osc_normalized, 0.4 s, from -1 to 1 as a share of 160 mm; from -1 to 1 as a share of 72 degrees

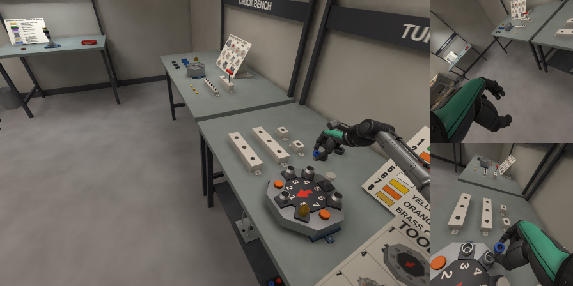R 619 -439 178, 7 26 -96, 98 -18 2, 9, tips 15 30 124, 15 64 125, 7 45 63, -10 43 56, -22 41 51. L 455 406 448, -1 0 -100, -100 -1 1, 43, tips 15 -17 125, 24 -76 125, 6 -76 125, -10 -41 66, -22 -39 59. Base. Head -6 38. Camera 88 -9 680, 78 -8 -62, -10 -99 0

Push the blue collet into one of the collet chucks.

[-0.019, 0.029, -0.141, 0.056, 0.004, -0.053, 1.00, 0.000, 0.000, 0.000, 0.000, 0.000, 0.000, 0.000, 0.000, 0.000, 0.000, 0.000, 0.000, 0.000, 0.000, 0.000, 0.000, 0.000, 0.000, 0.000, 0.000, 0.000, 0.10, 0.000, 0.000, 0.000, 0.000, 0.000, 0.000, 0.000, 0.000, 0.000, 0.000, 0.000, 0.000, 0.000, 0.000, 0.000, 0.000, 0.000, 0.000, 0.000, 0.000]
